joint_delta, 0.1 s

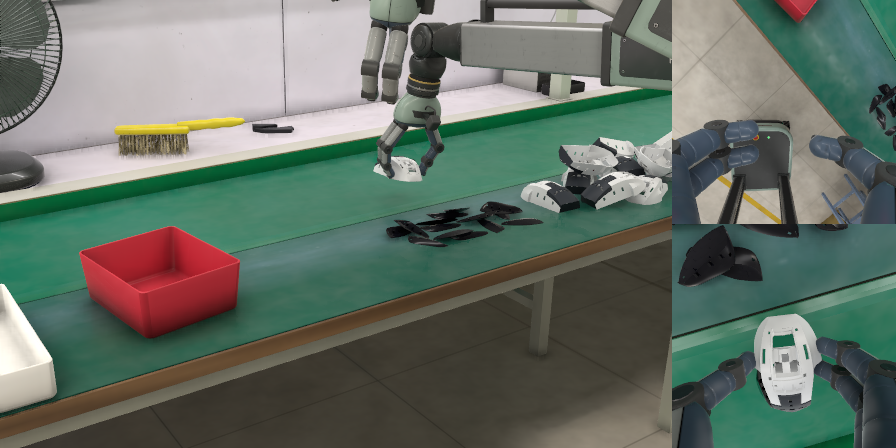R joints 40 85 262 5 -77 -73, 615 -613 824, 17 -4 -98, 83 55 12, 51, tips 0 -34 145, 12 36 146, -12 33 147. L joints -23 111 149 3 -103 113, 568 -59 1087, 12 -10 -99, -1 -100 10, 41, tips 0 30 130, 12 -29 130, -12 -29 130. Torso joints 610. Camera 409 918 1306, 20 -91 -36, -98 -22 -1

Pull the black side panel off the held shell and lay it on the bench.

R486504499532471622485t500525492i500478495m500479495 L483473483513586517499t500500500i500500500m500500500
